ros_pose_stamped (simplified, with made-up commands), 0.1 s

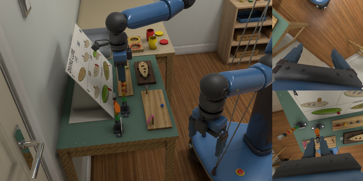R 664 7 190, 0 0 -100, -17 -99 0, 19. L 479 376 132, 0 0 -100, -42 91 0, 94. Camera 814 897 814, -18 -77 -62, -96 26 -5
right_pose: {position: {x: 0.6642, y: 0.0072, z: 0.1899}, orientation: {x: -0.996, y: 0.084, z: 0.000, w: 0.001}}
right_gripper: {position: 0.0194}
left_pose: {position: {x: 0.4786, y: 0.3761, z: 0.1318}, orientation: {x: 0.217, y: -0.976, z: 0.002, w: 0.001}}
left_gripper: {position: 0.0940}

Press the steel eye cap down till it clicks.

right_gripper: {position: 0.0084}
left_pose: {position: {x: 0.4784, y: 0.3760, z: 0.1317}, orientation: {x: 0.217, y: -0.976, z: 0.002, w: 0.001}}
